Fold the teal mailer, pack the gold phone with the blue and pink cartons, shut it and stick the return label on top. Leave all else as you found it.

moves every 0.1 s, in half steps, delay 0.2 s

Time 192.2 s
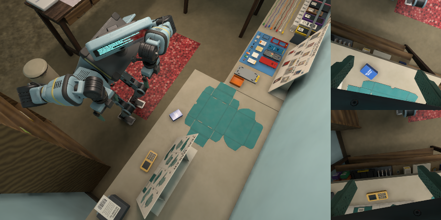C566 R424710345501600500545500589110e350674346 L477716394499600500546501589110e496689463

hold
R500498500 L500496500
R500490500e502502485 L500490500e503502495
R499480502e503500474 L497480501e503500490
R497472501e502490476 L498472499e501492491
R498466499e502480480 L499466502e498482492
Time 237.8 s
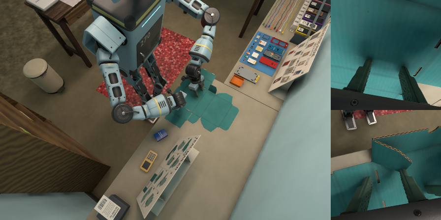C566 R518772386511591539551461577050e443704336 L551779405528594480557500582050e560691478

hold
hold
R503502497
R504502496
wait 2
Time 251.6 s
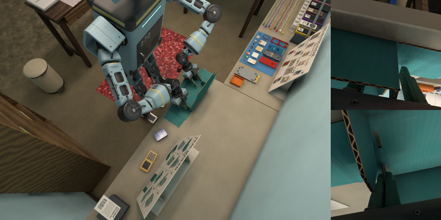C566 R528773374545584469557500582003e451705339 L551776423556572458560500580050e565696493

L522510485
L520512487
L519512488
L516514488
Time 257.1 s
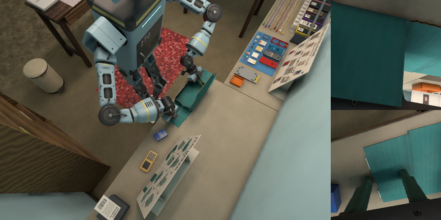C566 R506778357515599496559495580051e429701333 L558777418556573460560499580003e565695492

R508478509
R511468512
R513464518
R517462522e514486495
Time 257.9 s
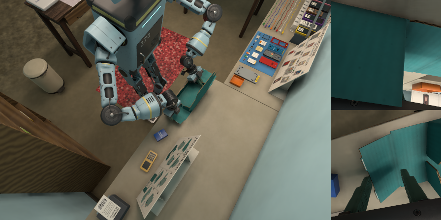C566 R509766361514599495559495580052e433698332 L558777418556573460560498580003e565695492

R505494506
R482508471
R468522453
R468532456
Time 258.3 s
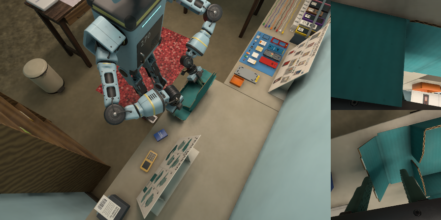C566 R510764362515599496559494581051e433697332 L558777418556573460560499580003e565695492

R480546472
R495552491
R509532513
R520504528499500501500
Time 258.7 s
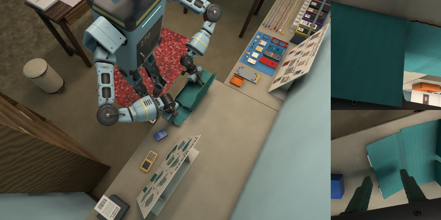C566 R506774356515599497559493581051e428699332 L558777418556573460560499580003e565695492

R527486532494500505500
R529480538493500507500
R525490534497498503500
R517504525501498499500
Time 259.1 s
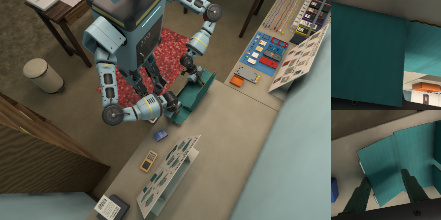C566 R509771360511599491560501580055e435701333 L558777418556573460560498580003e565695492

hold
hold
R501502501
R501502501501500499460
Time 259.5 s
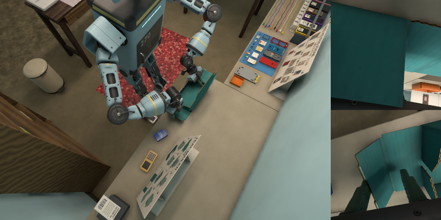C566 R511771363511599491559501581052e437702334 L558777418556573460560499580003e565695492

R501502501501500499460
R501502501503500500460
R501502501501500501471
R503502500500500500500
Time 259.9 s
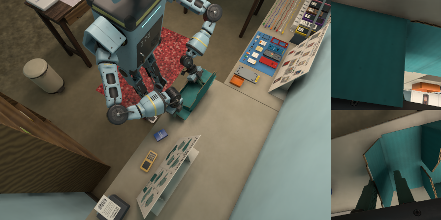C566 R511771364511599492559500581015e437702334 L558777418556573460560499580003e565695492

R500502497
Re502492496
hold
hold
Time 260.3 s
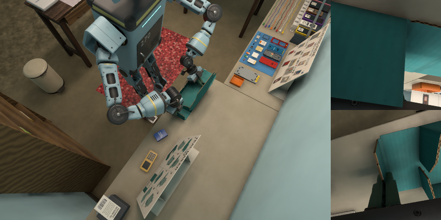C566 R511771364512599493559499581003e437701334 L558777418556573460560499580003e565695492

hold
R499500496
R500492497494500503500
R501484499491500505500
R504476502490500507500
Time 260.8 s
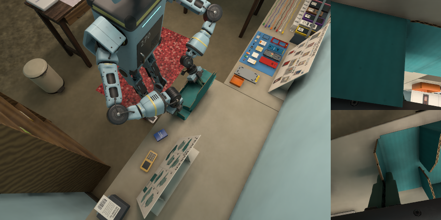C566 R511771364512599492559499581003e438701334 L558777418556573460560499580003e565695492

R507472505488500508500
R511470509488500508500
R514468512488500508500
R516468518488500508500
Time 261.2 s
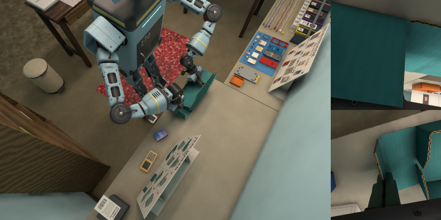C566 R512766366506599485559508581003e444700335 L558777418556573460560499580003e565695491

R519470521487500509500
R520474525487500509500
R523478528488500508500
R524482529488500508500
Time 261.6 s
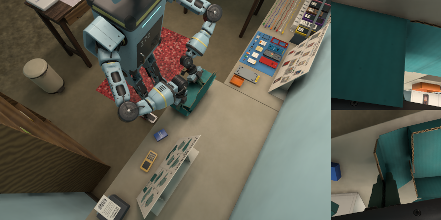C566 R515759370499597476558520579003e455699338 L558777418556573460559498580003e565695491

R525488531488500508500e562486527
R525492531488500508500e565474527
R524496529490500507500e558474528
R516498518494500503500e533484519
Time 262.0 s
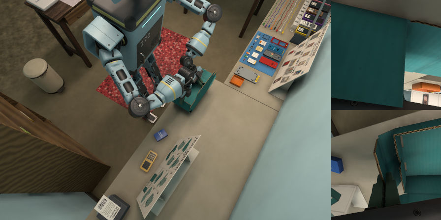C566 R520755376493594467556531577003e469697344 L558777418556573460559498580003e565695491

hold
hold
R501502499501500499540
R503500500500500500540
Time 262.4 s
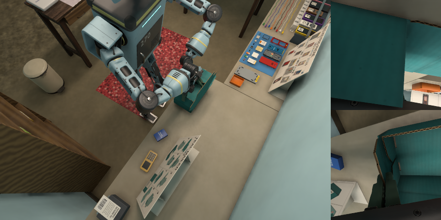C566 R522755379490592463555536575003e473695346 L558777418556573460559499581003e565695491

R503500500500500500540
R500502500
hold
hold
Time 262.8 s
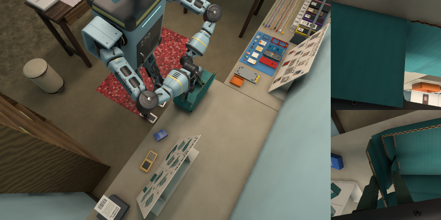C566 R523754380490593463555536575041e473695346 L558777418556573460559498581003e565695491

R499498496503500497500
R485476478525500483500e437474449
R472454458547500468500e370462413
R458460436553500466500e331470415
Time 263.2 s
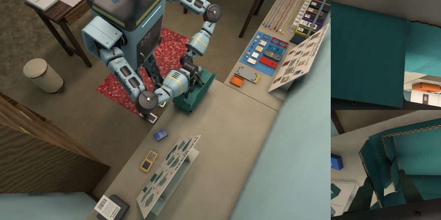C566 R522754379493594466556532577045e467693342 L558777418556573460559499581003e565695491

R447486424548500473500e323480442
R446512420544500477500e330484465
R450528424544500477500
R471558456548498475500
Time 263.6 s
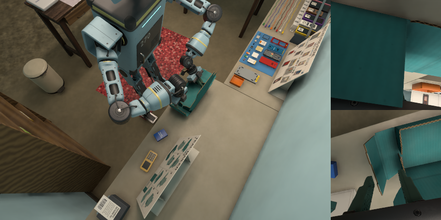C566 R512748365515599502558489581044e431687328 L558777418556573460559499580003e565695491

R500574492552498471500
R528566531547498474500
R547542557536500478500
R548524565525500483500
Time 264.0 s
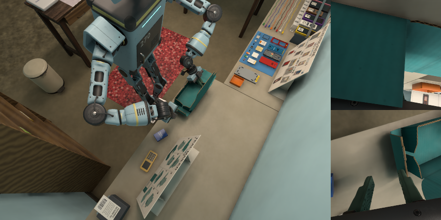C566 R508760358533587537551451570044e417692330 L558777418556573460559499580003e565695491

R538518554516500488500
R531512543507500493500
R527504535499502499500
R525498531490502504500e533496497
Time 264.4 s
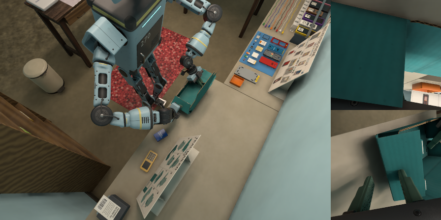C566 R517765370543575551544433560045e422699332 L558777418556573460559499580003e565695491

R527494527481504506500
R527492524473506506500
R527496521467510506500
R522500512464510505500
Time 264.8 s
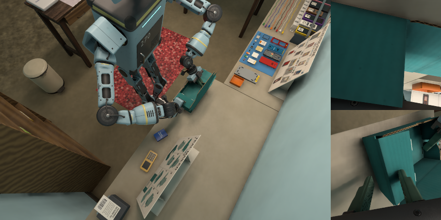C566 R523764377542580543547440565045e430698331 L558777418556573460559499580003e565695491

R517506504462510505500
R513508496460510501500
R512510495462510497500
R512512492462510494500
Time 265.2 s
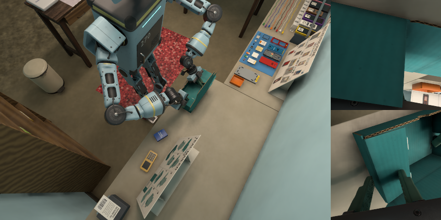C566 R527764379542589517554461575045e439700333 L558777418556573460559499580003e565695491

R512512492461508495500
R510516491459506494500
R509520489459506491500
R505526487459504491500e527526524
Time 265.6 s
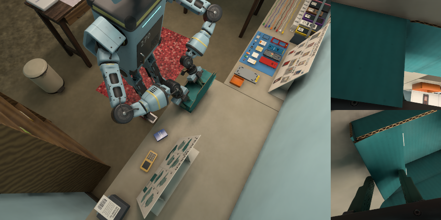C566 R529765378546588488558481579045e446705337 L558777418556573460559499580003e565695491

R502528485462502491500
R499530484475500493500
R496534490
R497524494
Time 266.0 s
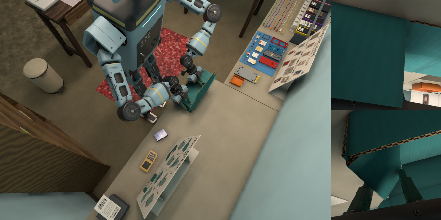C566 R530770376552577464559498581045e450710342 L558777418556573460559499580003e565695491

hold
hold
hold
R497504497499500501460
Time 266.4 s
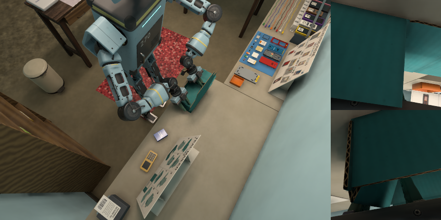C566 R530773375553576462559499581045e449711342 L558777418556573460559499580003e565695491

R496502496499500501460
R496500493501500501460
R495498486
hold
R498498491
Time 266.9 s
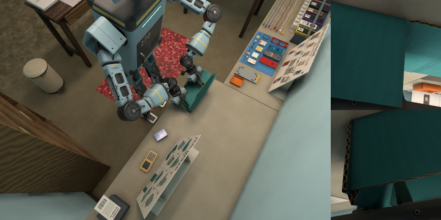C566 R529773375553577463559499581021e448711342 L557777418555573459560499580003e565695491

hold
hold
hold
hold
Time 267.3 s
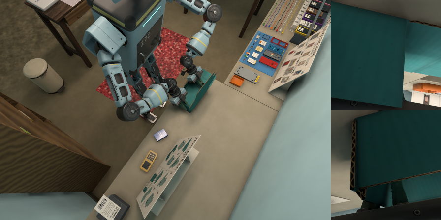C566 R529773374552577463559499581017e448711341 L557777418555573459560499580003e565695491

hold
hold
hold
hold
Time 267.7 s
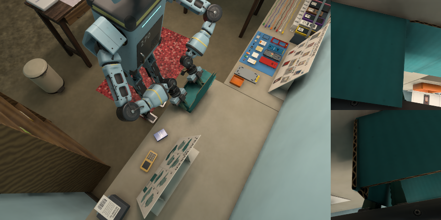C566 R528773374552577463559499581014e448711341 L557777418555573459560499580003e565695491

R502504496497500500500
R502506496497500497500
R500506497
hold
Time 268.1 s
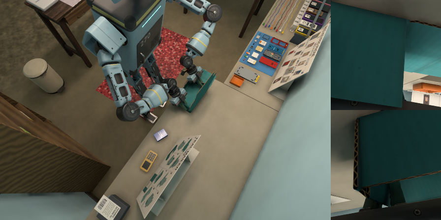C566 R528774374552576463559500581012e447711341 L557777418556573460560499580003e565695491

hold
hold
hold
hold
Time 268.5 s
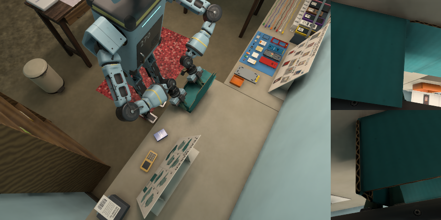C566 R528774374554575462559499581010e447711341 L557777418556573460560499580003e565695491

R503504500499500501508
hold
R501510499499500499508
R503518497497500497500
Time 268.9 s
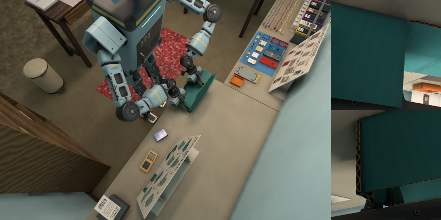C566 R528774374553575461559500581011e447712342 L557777418556573460560499580003e565695491

R503524497497500497500
R503528497497500497500
R503532497497500497500
R503534497496500496500e504514507
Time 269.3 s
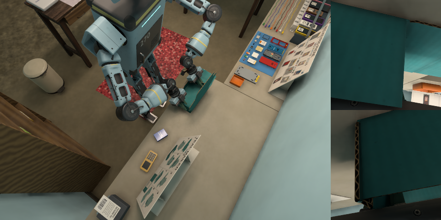C566 R528774374555574460559500581012e447712342 L557777418556573460560499580003e565695491

R503534497
hold
hold
hold
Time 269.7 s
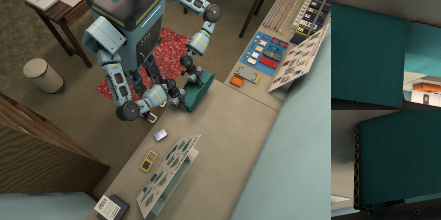C566 R528775374554574460559500581012e448712342 L557777418556573460560499580003e565695491

hold
R503532497493500495510
R503536497492500497500
R503534497487500498500
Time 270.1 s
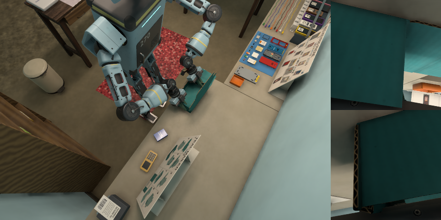C566 R528775374554574460559500581013e448712342 L557777418556573460560499580003e565695491

R503534494486500499500
hold
R504532496489502494492
hold
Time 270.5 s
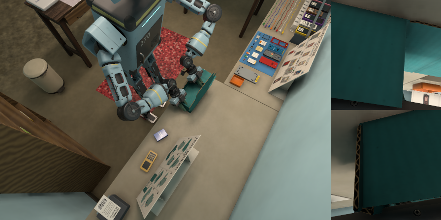C566 R528776374552575460558504581022e449712342 L557777418556573460560499580003e565695491

hold
hold
hold
R502520496493504493493
R501508499498506491493
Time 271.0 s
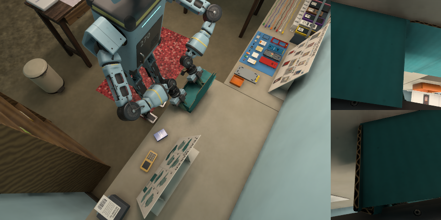C566 R528776374553575460557503582015e449712342 L557777418556573460560499580003e565695491

R503498500499504493494
R503492500499500493495
R506490500496498493495
R506492500495500494495
